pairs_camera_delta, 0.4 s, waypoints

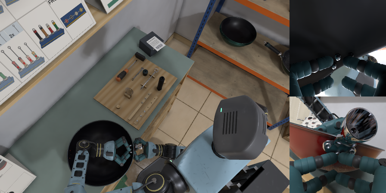R -75 261 1032, -95 -11 -29, 5 -98 19, 0, tips 19 -7 109, 19 8 109, -19 4 109, -19 -7 117. L -63 261 994, 97 9 24, 13 -98 -12, 13, tips 19 15 109, 19 -14 109, -19 -14 109, -19 14 109. Base. Camera 1090, 9 -46 -88

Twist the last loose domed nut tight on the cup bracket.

R: position x=+0 y=+0 z=+0 rotation rx=+0.0 ry=+0.1 rz=+0.0 thumb thumb_x=+0 thumb_y=+3 thumb_z=-2 index index_x=+0 index_y=-3 index_z=-2 middle middle_x=+0 middle_y=-2 middle_z=-1 ring ring_x=+0 ring_y=+2 ring_z=+0 | L: position x=-1 y=-18 z=+7 rotation rx=-55.7 ry=-5.1 rz=-19.3 grip=+1 thumb thumb_x=+0 thumb_y=+0 thumb_z=+0 index index_x=+0 index_y=-1 index_z=+0 middle middle_x=+0 middle_y=+0 middle_z=-1 ring ring_x=+0 ring_y=+0 ring_z=-1 | base forward=+0 left=+0 turn_left=+0.0
